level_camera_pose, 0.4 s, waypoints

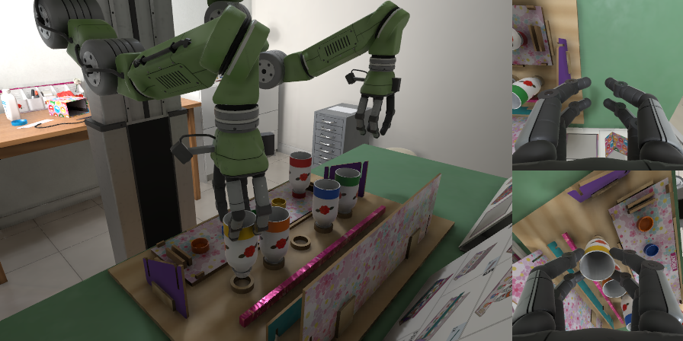R -26 280 449, 0 100 0, -35 0 94, 34, tips 19 -26 146, 18 25 146, -18 24 146, -18 -25 146. L 300 258 847, 0 100 0, 70 0 72, 19, tips 18 18 146, 18 -17 146, -18 -18 146, -18 17 146. Base. Camera 1257, 0 40 92, 100 1 0
R493570362500600500465500594034t500500500i500500500m500500500r500500500 L575565462500600500570500572019t500500500i500500500m500500500r500500500 B500500500

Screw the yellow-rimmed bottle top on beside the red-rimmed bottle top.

R495547368501600500409501540019t500507498i500489497m500489497r500511497 L575564462500600500570500572019t500500499
